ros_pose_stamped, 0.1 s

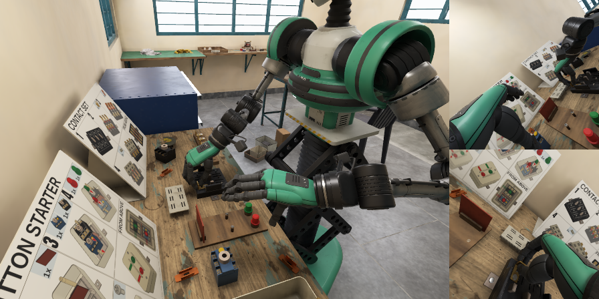R 482 56 44, 8 -1 -100, 100 1 8, 4, tips 15 38 124, 24 57 125, 6 57 125, -10 43 56, -22 42 51. L 424 304 157, 45 -31 -84, -68 49 -54, 96, tips 15 12 123, 21 -106 124, 4 -106 125, -13 -107 122, -28 -104 102. Base. Camera 607 627 504, -30 -81 -50, -94 33 2
right_pose: {position: {x: 0.4822, y: 0.0563, z: 0.0443}, orientation: {x: 0.703, y: 0.711, z: 0.026, w: 0.030}}
right_gripper: {position: 0.0041}
right_thumb: {thumb_x: 0.0150, thumb_y: 0.0378, thumb_z: 0.1240}
right_index: {index_x: 0.0235, index_y: 0.0570, index_z: 0.1255}
right_middle: {middle_x: 0.0064, middle_y: 0.0567, middle_z: 0.1252}
right_ring: {ring_x: -0.0104, ring_y: 0.0429, ring_z: 0.0558}
right_little: {little_x: -0.0220, little_y: 0.0418, little_z: 0.0509}
left_pose: {position: {x: 0.4239, y: 0.3035, z: 0.1570}, orientation: {x: -0.440, y: 0.852, z: -0.250, w: 0.133}}
left_gripper: {position: 0.0960}
left_thumb: {thumb_x: 0.0151, thumb_y: 0.0120, thumb_z: 0.1231}
left_index: {index_x: 0.0211, index_y: -0.1057, index_z: 0.1242}
left_middle: {middle_x: 0.0040, middle_y: -0.1062, middle_z: 0.1253}
left_ring: {ring_x: -0.0125, ring_y: -0.1069, ring_z: 0.1215}
left_little: {little_x: -0.0281, little_y: -0.1044, little_z: 0.1022}
base: {forward: 0.0000, left: 0.0000, turn_left: 0.000}

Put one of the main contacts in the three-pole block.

right_pose: {position: {x: 0.4821, y: 0.0563, z: 0.0442}, orientation: {x: 0.702, y: 0.711, z: 0.026, w: 0.030}}
right_gripper: {position: 0.0174}
right_thumb: {thumb_x: 0.0150, thumb_y: 0.0285, thumb_z: 0.1240}
right_index: {index_x: 0.0235, index_y: 0.0618, index_z: 0.1254}
right_middle: {middle_x: 0.0064, middle_y: 0.0614, middle_z: 0.1251}
right_ring: {ring_x: -0.0104, ring_y: 0.0413, ring_z: 0.0616}
right_little: {little_x: -0.0216, little_y: 0.0402, little_z: 0.0556}
left_pose: {position: {x: 0.4240, y: 0.3036, z: 0.1570}, orientation: {x: -0.440, y: 0.852, z: -0.250, w: 0.133}}
